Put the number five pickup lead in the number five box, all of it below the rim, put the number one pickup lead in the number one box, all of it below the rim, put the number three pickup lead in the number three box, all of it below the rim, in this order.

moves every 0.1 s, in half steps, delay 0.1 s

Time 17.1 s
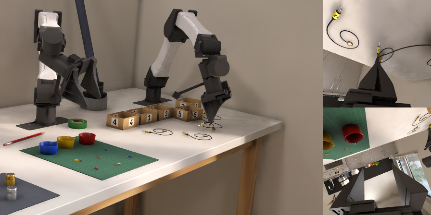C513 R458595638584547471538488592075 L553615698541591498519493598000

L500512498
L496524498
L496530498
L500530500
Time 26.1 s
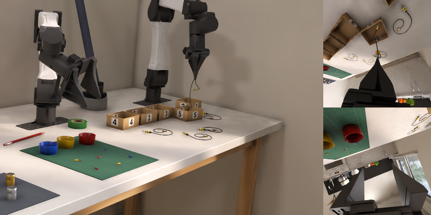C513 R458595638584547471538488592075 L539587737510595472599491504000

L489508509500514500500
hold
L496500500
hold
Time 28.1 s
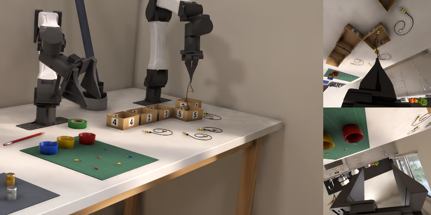C513 R458595638584547471538488592075 L536589739508596472599490493000

hold
hold
hold
hold
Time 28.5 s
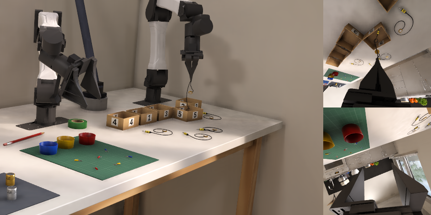C513 R458595638584547471538488592075 L536589739508596472599490493000

L487508491500508498500
L474516483500514498500
L461528476500522498500
L459532472498526498500
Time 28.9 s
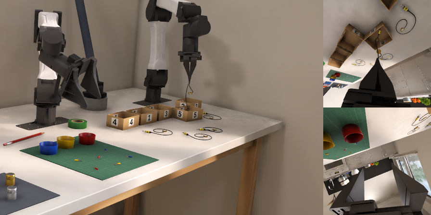C513 R458595638584547471538488592075 L534590737507596471599489488000

L462538484500530498500
L472538501500532498500
L489534527502534500500
L505526548500534502500
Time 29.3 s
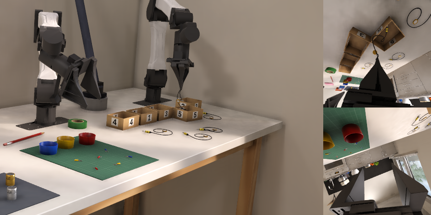C513 R458595638584547471538488592075 L527597734503595470595488470000

L516520555500534502500
L526520554500532502500
L541516542500536502500
L551512527500538502500
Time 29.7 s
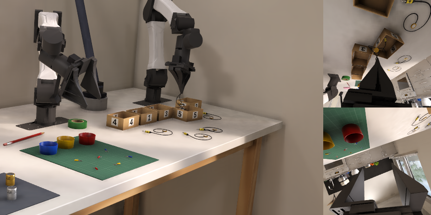C513 R458595638584547471538488592075 L530602744495596471585489449000

L554510512500538502500
L548514501500538502500
L526522481500538502500
L506530463500538502500
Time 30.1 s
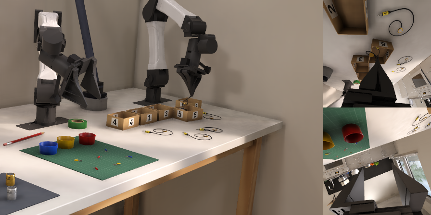C513 R458595638584547471538488592075 L539604747487596473570490429000

L494530462500530502500
L492524467500522500500
L494512479500512500500
hold
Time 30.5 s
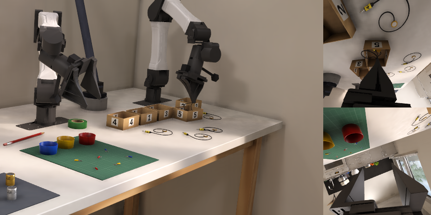C513 R458595638584547471538488592075 L540610741481596478553491416000

L500500496498502500500
hold
hold
hold
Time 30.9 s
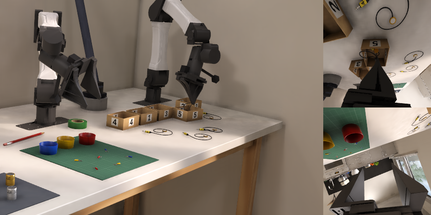C513 R458595638584547471538488592075 L539610740480595478552491415000

L495508494495504492500
L491516489490506485500
L486522485486508477500
L486526481483510476500
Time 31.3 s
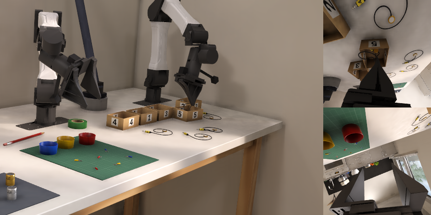C513 R458595638584547471538488592075 L539612739484596475550486414000

L488528481482516480500
L490528483485522488500
L492526485485528492500
L495526486485532495500
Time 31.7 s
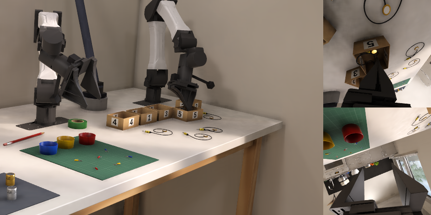C513 R458595638584547471538488592075 L536617735494594465538470412000

L493522489488530499500
L497516494492522499500
hold
hold
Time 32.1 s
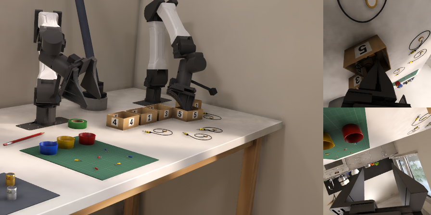C513 R458595638584547471538488592075 L536621733489591459520462410000

L498506502
L498506502500500502500
L500504502500500502500
hold
